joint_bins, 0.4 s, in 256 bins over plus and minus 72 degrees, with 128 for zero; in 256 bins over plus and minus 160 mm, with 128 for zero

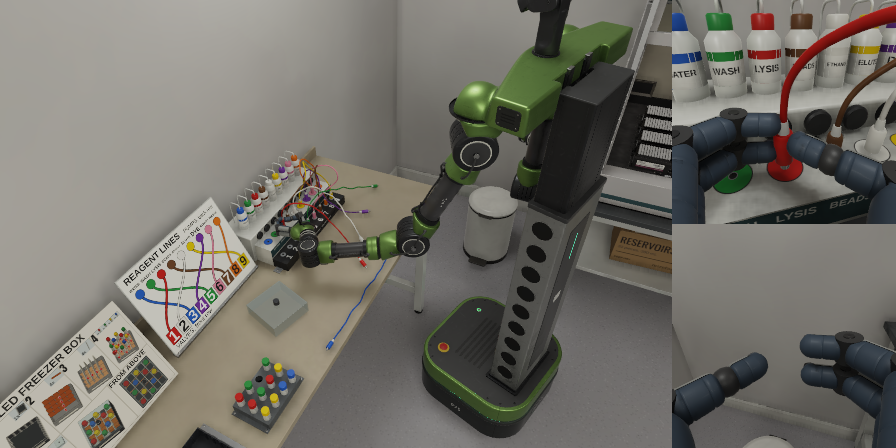R joints 76 -16 106 83 -58 3, 329 -638 931, 53 -84 -6, -84 -54 8, 22, tips 0 -20 130, 12 19 131, -12 19 131. L joints 40 18 66 85 -78 -8, 678 472 916, 100 4 -6, 3 -99 -10, 4, tips 0 11 125, 12 -10 129, -12 -11 130. Torso joints 616. Base. Camera -507 1256 2121, 56 -49 -67, -71 -70 -7

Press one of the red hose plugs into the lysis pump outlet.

128 128 128 128 128 128 45 128 128 128 128 128 128 128 128 128 127 130 124 128 129 127 0 128 128 128 128 128 128 128 128 128 128 128 128 128
